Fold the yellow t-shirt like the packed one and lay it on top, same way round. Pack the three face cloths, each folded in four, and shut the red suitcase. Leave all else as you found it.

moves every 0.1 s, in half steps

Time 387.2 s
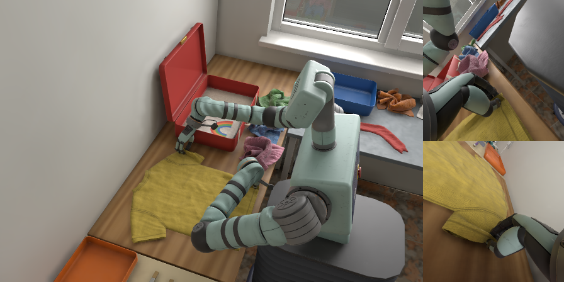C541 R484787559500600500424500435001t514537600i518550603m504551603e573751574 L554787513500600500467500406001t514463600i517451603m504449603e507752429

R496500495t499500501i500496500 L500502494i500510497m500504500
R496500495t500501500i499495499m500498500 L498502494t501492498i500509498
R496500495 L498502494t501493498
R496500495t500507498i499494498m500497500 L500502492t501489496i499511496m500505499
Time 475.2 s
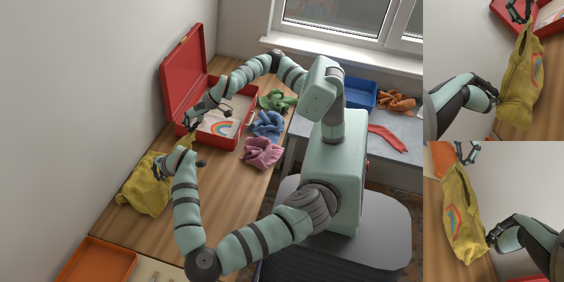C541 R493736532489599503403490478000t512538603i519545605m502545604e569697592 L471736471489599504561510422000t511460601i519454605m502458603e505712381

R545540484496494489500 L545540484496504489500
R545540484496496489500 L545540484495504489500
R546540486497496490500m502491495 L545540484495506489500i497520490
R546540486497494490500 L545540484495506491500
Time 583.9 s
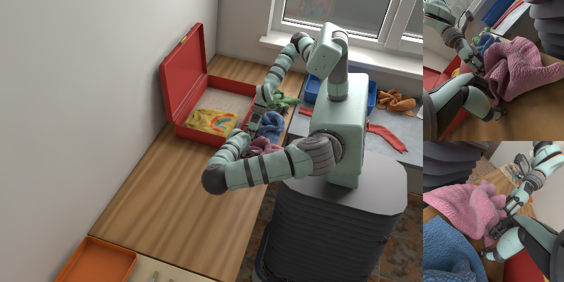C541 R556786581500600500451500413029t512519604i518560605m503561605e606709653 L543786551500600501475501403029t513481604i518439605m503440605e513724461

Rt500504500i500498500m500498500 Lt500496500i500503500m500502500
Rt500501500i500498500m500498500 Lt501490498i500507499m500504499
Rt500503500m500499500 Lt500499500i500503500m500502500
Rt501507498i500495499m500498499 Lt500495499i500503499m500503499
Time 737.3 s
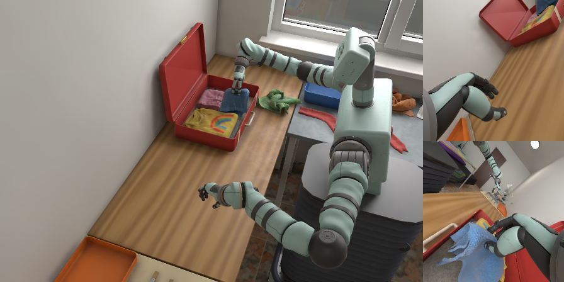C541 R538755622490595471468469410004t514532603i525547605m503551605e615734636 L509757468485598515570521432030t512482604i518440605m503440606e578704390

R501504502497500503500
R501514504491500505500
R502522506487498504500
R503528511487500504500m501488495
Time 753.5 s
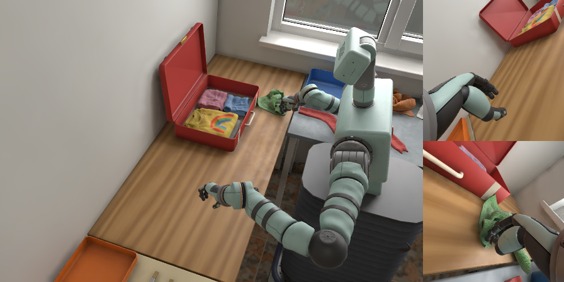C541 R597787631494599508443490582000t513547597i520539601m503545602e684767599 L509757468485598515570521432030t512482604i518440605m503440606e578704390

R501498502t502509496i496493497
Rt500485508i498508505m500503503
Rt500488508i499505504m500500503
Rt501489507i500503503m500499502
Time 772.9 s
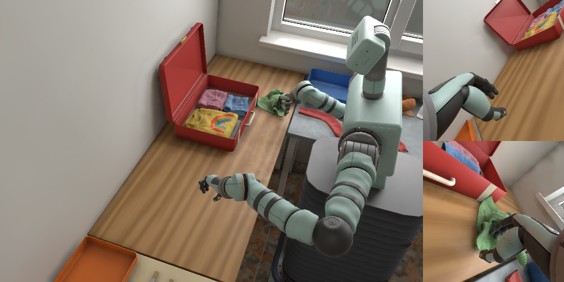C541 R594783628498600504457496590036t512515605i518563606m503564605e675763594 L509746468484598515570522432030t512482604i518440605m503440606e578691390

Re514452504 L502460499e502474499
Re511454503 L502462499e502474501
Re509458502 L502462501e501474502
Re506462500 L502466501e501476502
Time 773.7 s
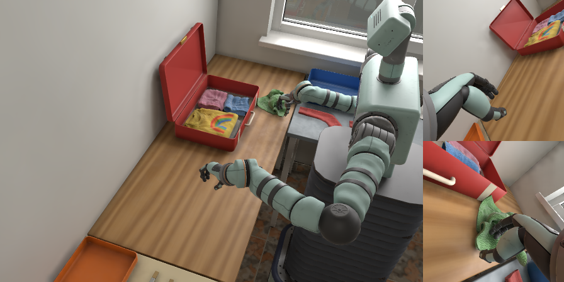C541 R594783628498600504457496590036t512515605i518563606m503564605e679747594 L509733468484598515570522432030t512482604i518440605m503440606e579680391

L500494500
hold
hold
hold
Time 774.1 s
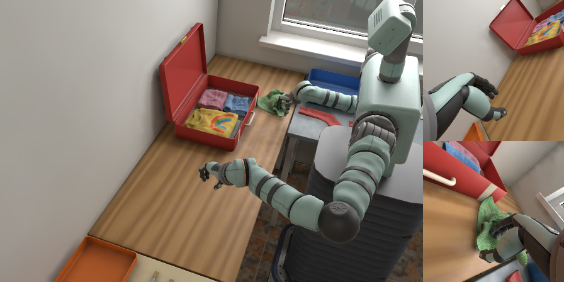C541 R594783628498600504457496590036t512515605i518563606m503564605e679747594 L509733468485598515570521432030t512482604i518440605m503440606e578679391

R502490501500502500500
R501484502502506501500
R497484505502516501500
R494490508502524501500
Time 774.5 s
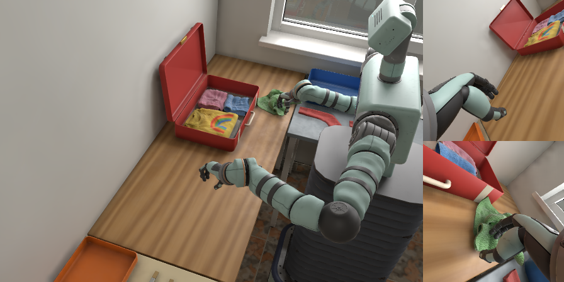C541 R594781629498600505463495593036t512515605i518563606m503564605e676748592 L509733468485598515570521432030t512482604i518440605m503440606e578679391

R490500509502526501500
R491506511502524501500
R496514507502514499500
R501520502
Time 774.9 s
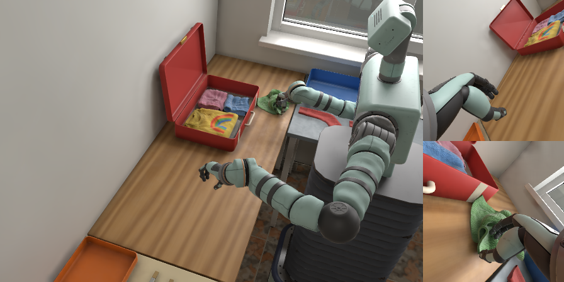C541 R592783631499600507478493597036t512515605i518563606m503564605e670751587 L509733468485598515570521432030t512482604i518440605m503440606e578679391

R502518501
R502512501e505496509
hold
Ri499501499 L502496501
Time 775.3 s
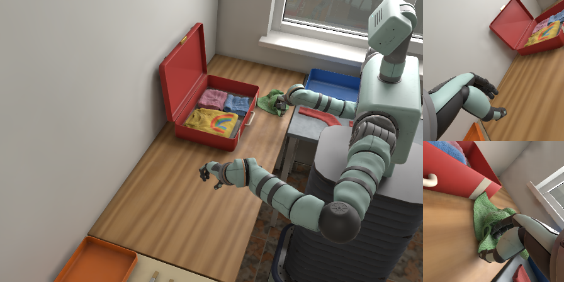C541 R592786631499600507478493597036t512515605i518564606m503564605e670751589 L509733468485598515570521432030t512482604i518440605m503440606e578679391

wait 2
R502500501t500502499i500499500m501499500
Rt500506499
R502500499t501510498i500495500m500497499
Rt501513497i500493499m500496499
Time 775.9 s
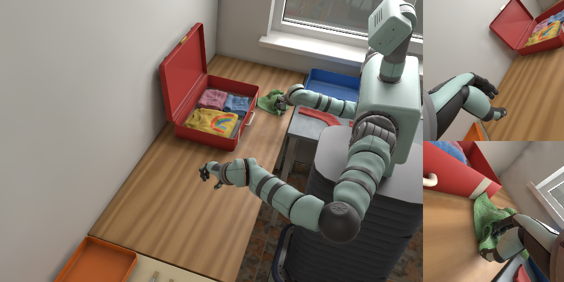C541 R592786631499600507478493597031t513520604i517563605m504563605e670751589 L509733468485598515570521432030t512482604i518440605m503440606e578679391

Rt501513497i500491499m500495499
R502500499502500501500t501512497i500491498m500495499
R502500499505500503500t501509498i500492499m500495500
R502500499507500502500i500494499m500496500
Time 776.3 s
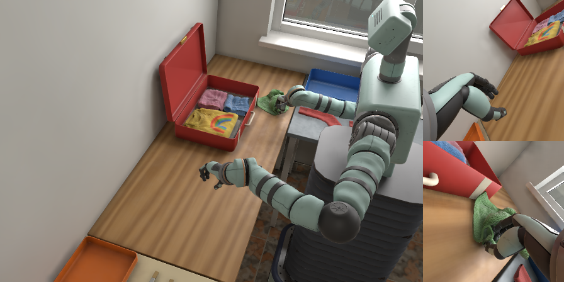C541 R592786631498600509478491597010t514533601i517554603m503557604e671751588 L509733468485598515570521432030t512482604i518440605m503440606e578679391

Rm500497500
R502498499502500501500t500502500m500497500
Ri500496500
R502500499t500503500m500498500
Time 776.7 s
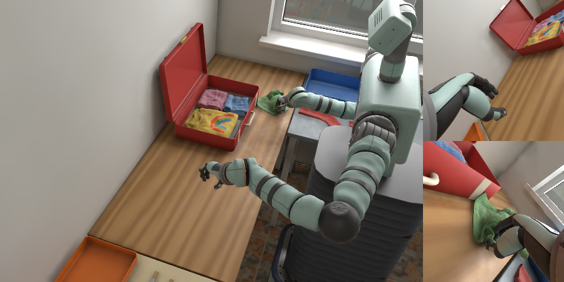C541 R592786631497599512478488597006t514534601i518553604m504553604e672750588 L509733468485598515570521432030t512482604i518440605m503440606e578679391

R502500499498500499500t500506499i500494499m500497500
Rt500508498i500492498m500496499
R502500499t500510497i499490497m500495499
Rt501512495i499488496m500495498
R502500499498500501500t501514494i499487495m500494498
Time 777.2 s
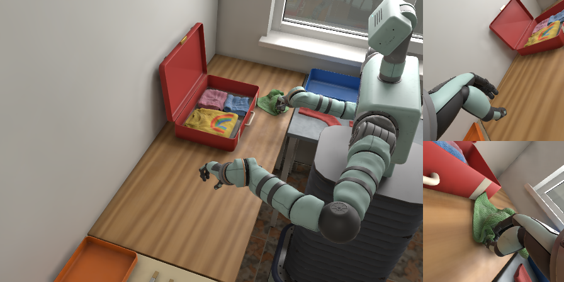C541 R592786631498599511478489597003t514536602i517552605m503551604e671751588 L509733468485598515570521432030t512482604i518440605m503440606e578679391

R504500499t501517492i500485494m500493497
R504500499496500499500t502519490i500483493m501492497
R502500499t502521489i499481493m501492497
R500500500498500499500t502521488i499481492m501491496
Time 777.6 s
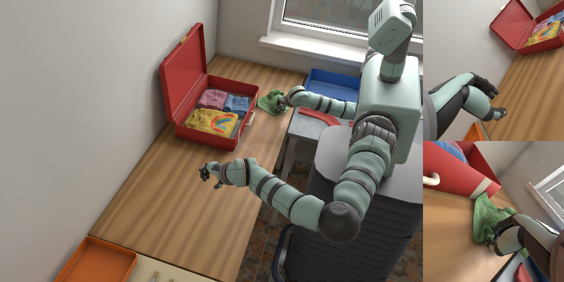C541 R592786630498600509478491597002t514537602i518552605m504550604e671751588 L509733468485598515570521432030t512482604i518440605m503440606e578679391

R502500499496500499500t502522488
R502500499496500499500i500480492m500491496
Ri495482492
Rt501523488m500490496
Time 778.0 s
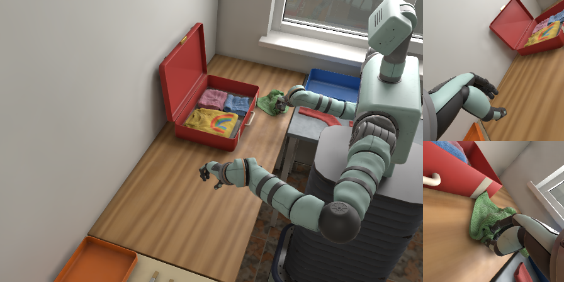C541 R592786630498600507478493597001t515536602i522550605m504550604e671751587 L509733468485598515570521432030t512482604i518440605m503440606e578679391

R502500501i495481492
hold
Ri499480491
Rt505523487i502479491m501490495
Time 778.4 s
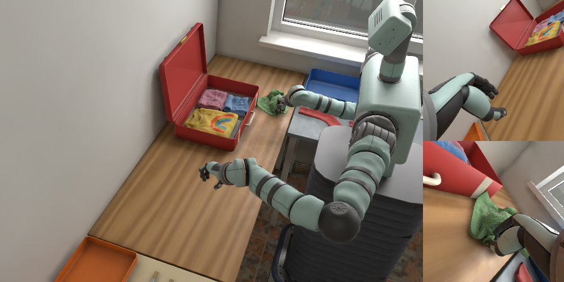C541 R592786630498600507478493597001t513537602i517551605m503550605e671751587 L509733468485598515570521432030t512482604i518440605m503440606e578679391

hold
Rm500489495
hold
hold
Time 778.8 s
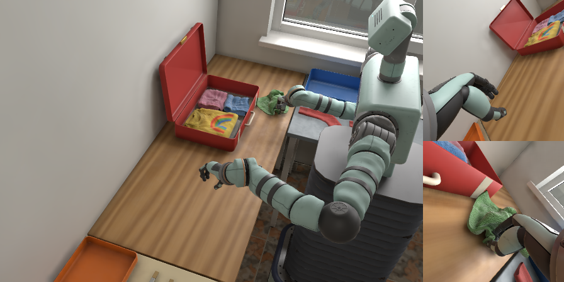C541 R592786630499600507478493597001t511537602i514551605m503550605e671751587 L509733468485598515570521432030t512482604i518440605m503440606e578679391

hold
Re506490534
Re512474576
R501498502e510460595
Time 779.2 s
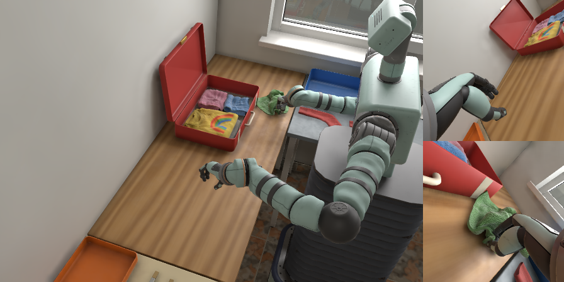C541 R592786630499600507478492597001t511537602i514551605m503550605e672748595 L509733468485598515570521432030t512482604i518440605m503440606e578679391

Re502452598
Re495444595
R502498499e486440592
Re476434587
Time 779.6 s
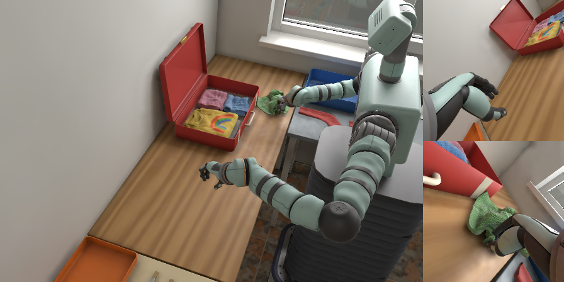C541 R592786630498600508478492597001t511537602i514551605m503550605e671736616 L509733468485598515570521432030t512482604i518440605m503440606e578679391

R502496499e471436576
R501478502500500500500e480456546
R498456501504500501500e493482517
R494432500509498502500e498490507
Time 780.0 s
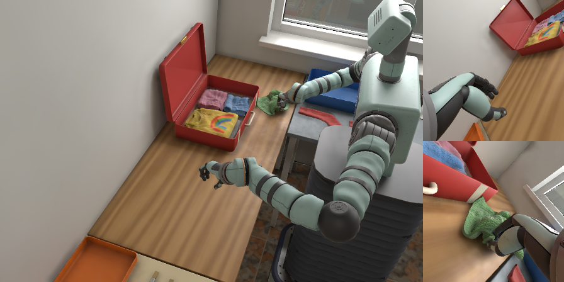C541 R591780630498599510478490597001t511537602i514551605m503550605e668727627 L509733468485598515570521432030t512482604i518440605m503440606e578679391

R490414501509494503500e498488509
R485408500507488502500e496482516
R483406499504484501500e491478519
R479406500504482501500e485476521
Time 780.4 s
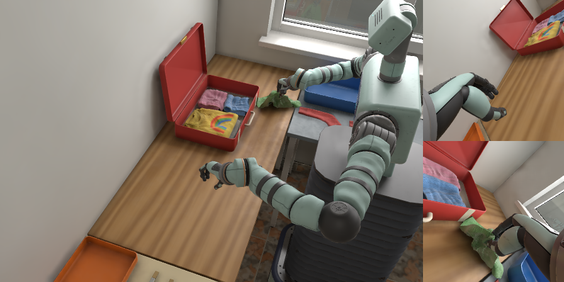C541 R587760630495599515469485594001t511537602i514551605m503550605e667723630 L509733468485598515570521432030t512482604i518440605m503440606e578679391

R479408498502482501500e481476520
R479410494502482501500e479474521
R479412492502478499500e475468522
R475410487500474500500e473464523
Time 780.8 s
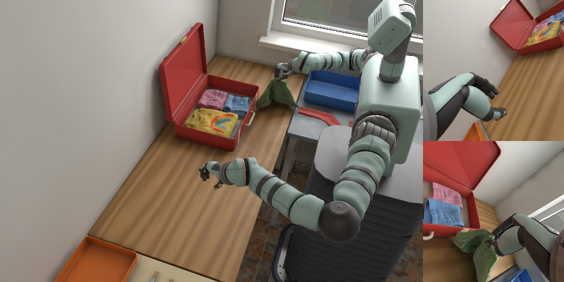C541 R582740629493599515454483587001t511537602i514552605m503549605e662716635 L509733468485598515570521432030t512482604i518440605m503440606e578679391

R473408479498470501500e470460524
R470408471498466499500
R469412467498466499500
R471420465498468499500
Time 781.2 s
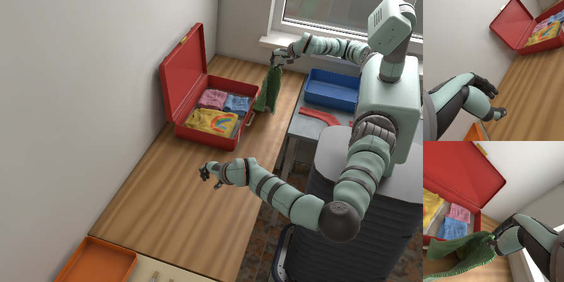C541 R575721622490599511434485573000t512537602i514552605m503549605e654707640 L509733468485598515570521432030t512482604i518440605m503440606e578679391

R472430462498468499500
R474444462498466499500e461488501
R478456463498466499500e465502496
R479466465499468498500
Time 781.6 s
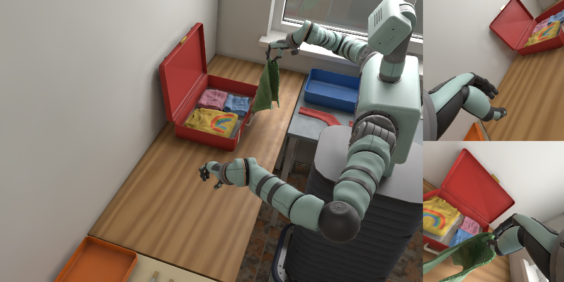C541 R569710614489599508417487554000t513537602i514552605m503548605e646703641 L509733468485598515570521432030t512482604i518440605m503440606e578679391

R479470465500468500500
R479472465498466501500
R481474464498466499500
R481474464499468498500e461508489
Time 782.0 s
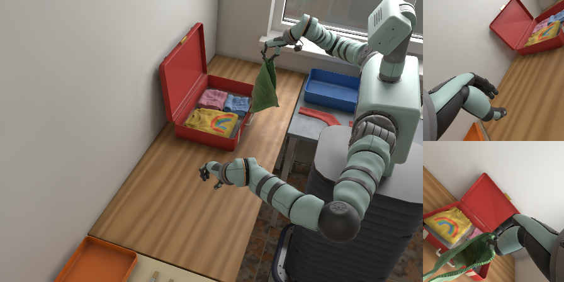C541 R564704606489599504406488531000t514537602i513552605m503548605e638703640 L509733468485598515570521432030t512482604i518440605m503440606e578679391

R480476462499468498500
R482478462499466498500
R482480462500466500500
R482482462498468501500
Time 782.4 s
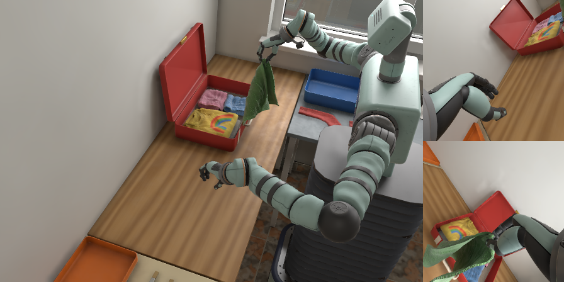C541 R559700597489599502401489506000t515538602i513552605m503547605e630703637 L509733468485598515570521432030t512482604i518440605m503440606e578679391

R485486465498470499500e463512480
R493492477499480498500
R498496492
hold
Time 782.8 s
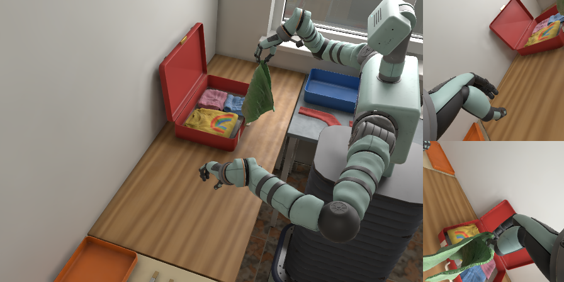C541 R557699593491600500401491494000t515538602i513552605m503547605e625705635 L509733468485598515570521432030t512482604i518440605m503440606e578679391

hold
hold
hold
hold
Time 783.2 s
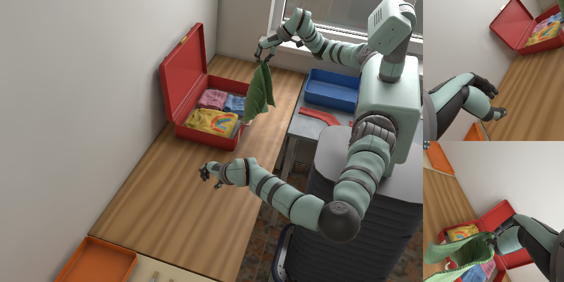C541 R557699593490600500401490495000t515538602i513552605m503547605e625705634 L509733468485598515570521432030t512482604i518440605m503440606e578679391

hold
hold
hold
hold
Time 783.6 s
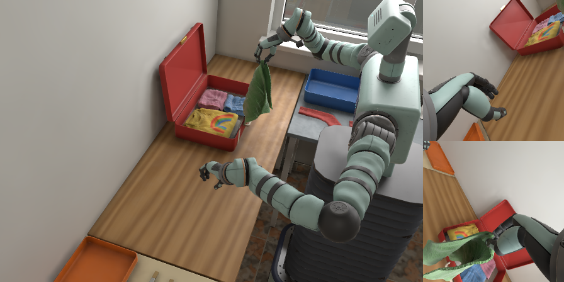C541 R557699593490600500401490495000t515538602i513552605m503547605e625705634 L509733468485598515570521432030t512482604i518440605m503440606e578679391

hold
hold
hold
hold
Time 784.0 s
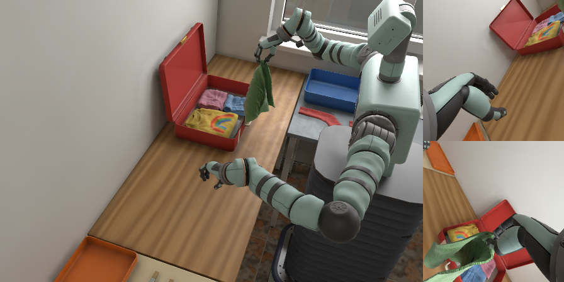C541 R557699593490600500401490495000t515538602i513552605m503547605e625705635 L509733468485598515570521432030t512482604i518440605m503440606e578679391

hold
hold
hold
hold
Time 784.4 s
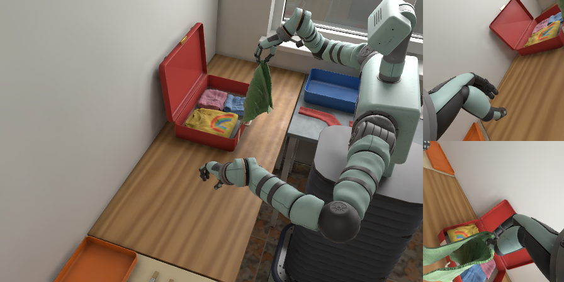C541 R557699593490600500401490495000t515538602i513552605m503547605e625705635 L509733468485598515570521432030t512482604i518440605m503440606e578679391

hold
hold
hold
hold
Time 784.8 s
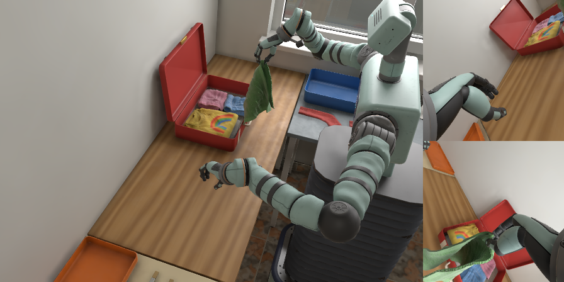C541 R557699593490600500401490495000t515538602i513552605m503547605e625705635 L509733468485598515570521432030t512482604i518440605m503440606e578679391

hold
hold
hold
hold
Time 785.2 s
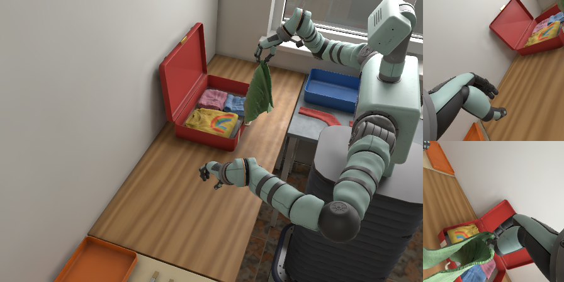C541 R557699593490600500401490495000t515538602i513552605m503547605e625705635 L509733468485598515570521432030t512482604i518440605m503440606e578679391

hold
hold
hold
hold
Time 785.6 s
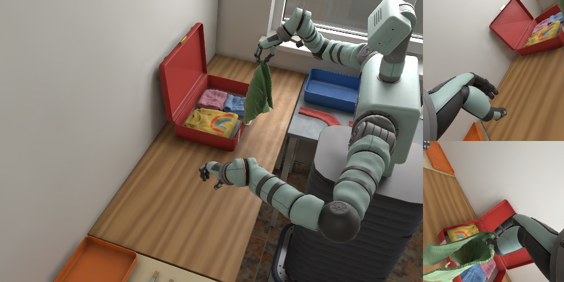C541 R557699593490600500401490495000t515538602i513552605m503547605e625705635 L509733468485598515570521432030t512482604i518440605m503440606e578679391

hold
hold
hold
hold
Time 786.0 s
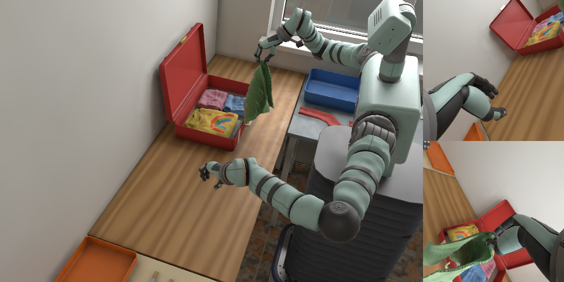C541 R557699593490600500401490495000t515538602i513552605m503547605e625705635 L509733468485598515570521432030t512482604i518440605m503440606e578679391

hold
hold
hold
hold
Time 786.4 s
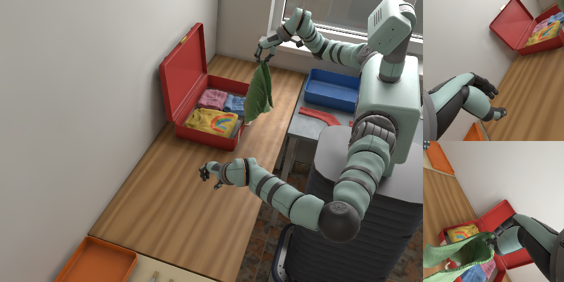C541 R557699593490600500401490495000t515538602i513552605m503547605e625705635 L509733468485598515570521432030t512482604i518440605m503440606e578679391

hold
hold
hold
hold
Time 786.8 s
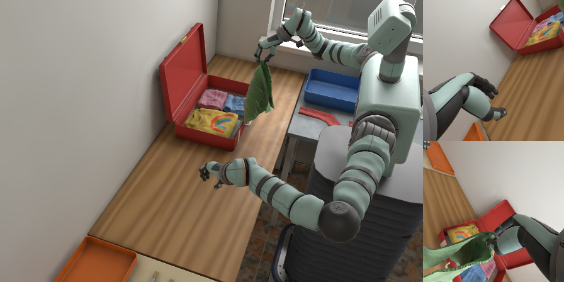C541 R557699593490600500401490495000t515538602i513552605m503547605e625705635 L509733468485598515570521432030t512482604i518440605m503440606e578679391

hold
hold
hold
hold
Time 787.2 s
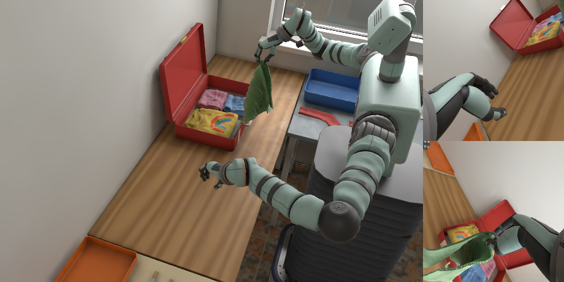C541 R557699593490600500401490495000t515538602i513552605m503547605e625705635 L509733468485598515570521432030t512482604i518440605m503440606e578679391

hold
hold
hold
hold
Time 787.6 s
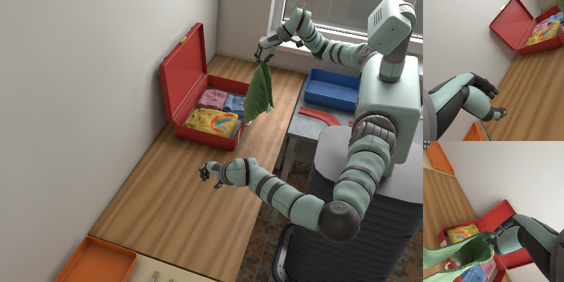C541 R557699593490600500401490495000t515538602i513552605m503547605e625705635 L509733468485598515570521432030t512482604i518440605m503440606e578679391

hold
hold
hold
hold
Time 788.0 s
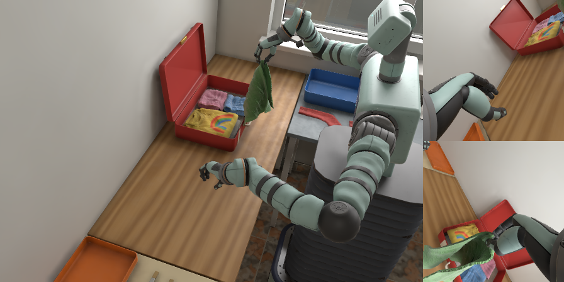C541 R557699593490600500401490495000t515538602i513552605m503547605e625705635 L509733468485598515570521432030t512482604i518440605m503440606e578679391

hold
hold
hold
hold
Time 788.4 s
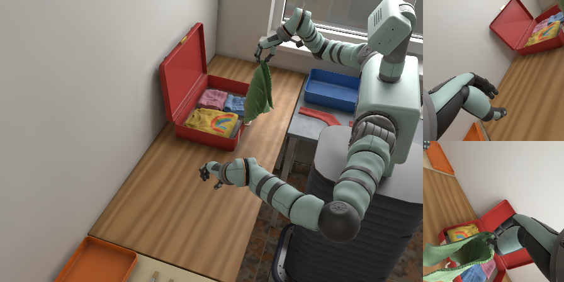C541 R557699593490600500401490495000t515538602i513552605m503547605e625705635 L509733468485598515570521432030t512482604i518440605m503440606e578679391

hold
hold
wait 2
R498496488 L505498503505498496500
R494496475 L508500506510496491500
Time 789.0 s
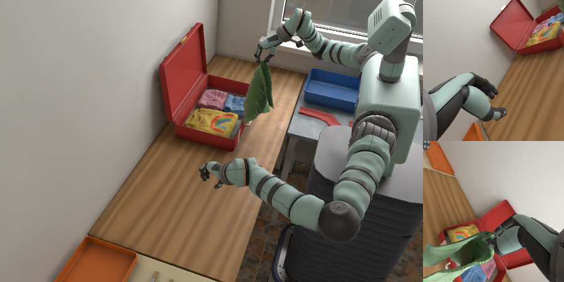C541 R557699592491600500401491495000t515538602i513552605m503547605e624704634 L509733468486598517571521432030t512482604i518440605m503440606e578679391

R490496459 L511504507517496487500
R484498446e456492480 L514506511522496483500
R483496443e451494475 L516506512523494480500
R485496442 L519506513523494479500
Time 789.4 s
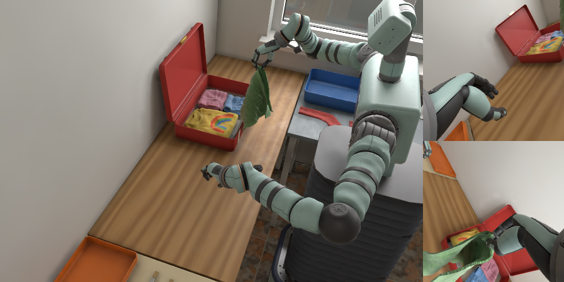C541 R553699581491600500401491495000t515538602i513552605m503547605e615702631 L512735471498595531576522438030t512482604i518440605m503440606e579680391

R483498444 L520506517523494479500
R484498446 L520506519523494480500
R485498444e456494465 L520506519523496480500
R483496444e456496463 L520504519523496479500
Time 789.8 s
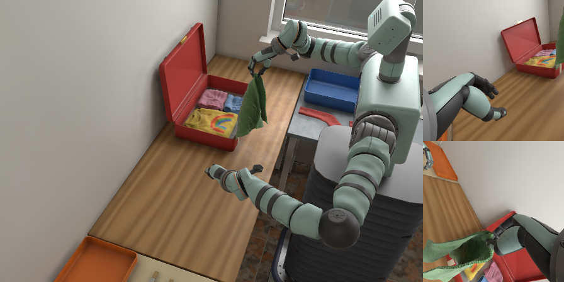C541 R549699568491600500401491495000t515538602i513552605m503547605e605698625 L517737475511588547581519445030t512482604i518440605m503440606e580685390

R483496444e457494463 L521504521523494479500
R484498446e459494462 L521506521523494480500
R484498446e463494461 L521504523523494480500
R482498447e465496458 L524506524523494479500
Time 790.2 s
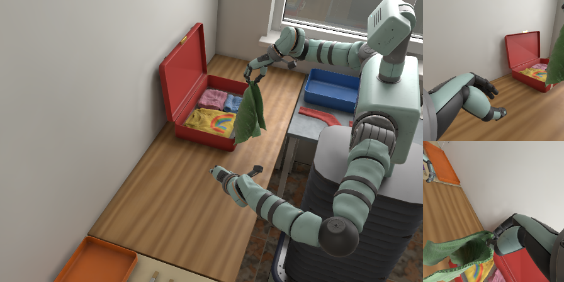C541 R544699556491600500401491495000t515538602i513552605m503547605e596696616 L521738480522575562587515452030t512482604i518440605m503440606e582693391

R480498448e466496456 L525504526523494480500
R478502448e470502455 L525504526523494480500
R476504449e473506452 L525504528523494480500
R473506452e475508451 L528504531523494480500
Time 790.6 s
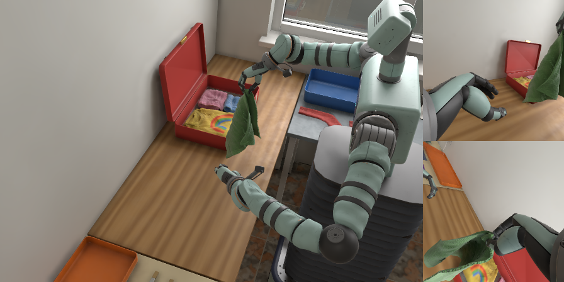C541 R539700544491600500401491495000t515538602i513552605m503547605e589695606 L526739486529558576591509459030t512482604i518440605m503440606e584701392

R471506452e477508451 L529504533521496479500
R472506454 L526504532521496481500
R476504463 L523502527518496484500
R486502473 L518500520511496488500
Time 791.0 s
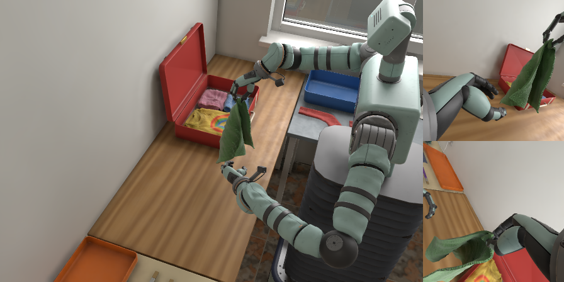C541 R532702534491600500401491495000t515538602i513552605m503547605e584696596 L531740493533541585593502463030t512482604i518440605m503440606e587710394

R495500489 L512498511507498494500
R502498499
hold
R502496501
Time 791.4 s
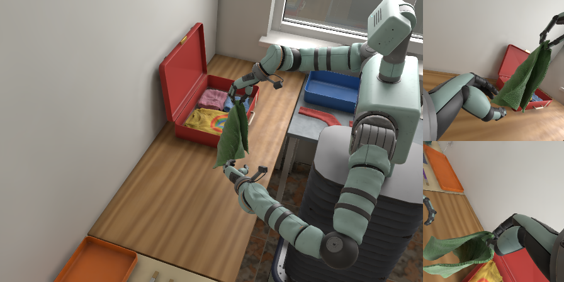C541 R531703532491600500401491495000t515538602i513552605m503547605e584696595 L533740495534538586593500464030t512482604i518440605m503440606e588711395

hold
hold
L502498501
R505494503 L501498504
